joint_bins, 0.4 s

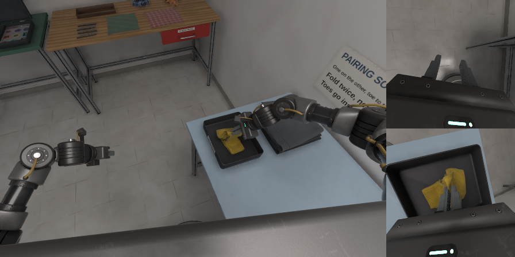R joints 55 43 -84 83 -40 -9 16, 557 -248 911, 26 40 -88, 94 11 33, 5. L joints 11 35 -14 100 -66 -53 88, 497 335 920, 42 -9 -90, -3 -100 9, 44. Torso joints 940. Base. Head -6 56. Camera 121 -7 1624, 55 -6 -83, -10 -99 0

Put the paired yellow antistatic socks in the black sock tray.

109 136 126 142 157 108 116 0 128 128 128 128 128 128 128 102 128 128 128 128 128 128
